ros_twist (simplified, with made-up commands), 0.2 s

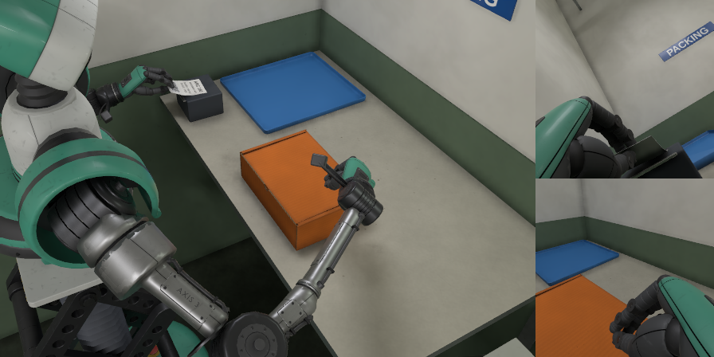R 510 -130 168, -11 63 -77, 89 41 20, 0, tips 15 41 124, 24 50 126, 6 50 125, -10 42 60, -22 40 55. L 367 492 103, 89 -16 -42, -42 3 -91, 0, tips 15 -44 123, 24 -54 125, 6 -55 124, -9 -41 58, -21 -40 52. Base. Camera -5 -806 957, 35 65 -68, 88 -48 -1

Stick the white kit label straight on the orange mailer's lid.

right_twist: {linear: {x: -0.002, y: -0.001, z: 0.001}, angular: {x: 0.00, y: 0.00, z: 0.00}}
right_gripper: {position: 0.000}
right_thumb: {thumb_x: 0.000, thumb_y: 0.000, thumb_z: 0.000}
right_index: {index_x: 0.000, index_y: 0.000, index_z: 0.000}
right_middle: {middle_x: 0.000, middle_y: 0.000, middle_z: 0.000}
right_ring: {ring_x: 0.000, ring_y: 0.000, ring_z: 0.000}
right_little: {little_x: 0.000, little_y: 0.000, little_z: 0.000}
left_twist: {linear: {x: -0.023, y: -0.009, z: 0.161}, angular: {x: 0.00, y: 0.00, z: 0.00}}
left_gripper: {position: 0.000}
left_thumb: {thumb_x: 0.000, thumb_y: 0.000, thumb_z: 0.000}
left_index: {index_x: 0.000, index_y: 0.000, index_z: 0.000}
left_middle: {middle_x: 0.000, middle_y: 0.005, middle_z: -0.002}
left_ring: {ring_x: -0.002, ring_y: -0.004, ring_z: -0.007}
left_little: {little_x: 0.000, little_y: 0.000, little_z: 0.000}
cmd_vel: {linear: {x: 0.000, y: 0.000}, angular: {z: 0.00}}
